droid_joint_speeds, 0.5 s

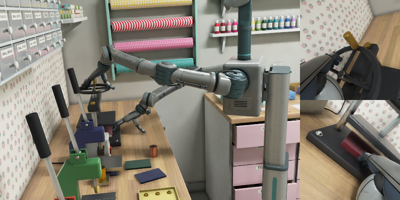R joints 80 11 80 70 -116 -50 64, 646 102 869, 10 5 -99, 88 46 11, 93, tips 14 -37 105, 21 131 99, 4 132 102, -12 132 99, -32 124 77. L joints 103 21 91 39 -68 -82 38, 755 166 1128, -6 -6 -100, -99 10 5, 93, tips 14 36 105, 21 -130 99, 4 -132 103, -12 -132 99, -32 -124 76. Torso joints 833. Camera -135 1546 1515, 39 -88 -27, -92 -39 -6

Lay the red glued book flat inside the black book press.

[0.00, -0.04, 0.00, -0.08, 0.04, 0.02, -0.05, 0.00, 0.000, 0.000, 0.000, 0.000, 0.000, 0.000, 0.000, -0.001, 0.002, 0.000, 0.000, 0.000, 0.000, 0.000, 0.000, 0.00, 0.00, 0.00, 0.00, 0.00, 0.00, 0.00, 0.00, 0.000, 0.000, 0.000, 0.000, 0.000, 0.000, 0.000, 0.000, 0.000, 0.000, 0.000, 0.000, 0.000, 0.000, 0.000, 0.000]
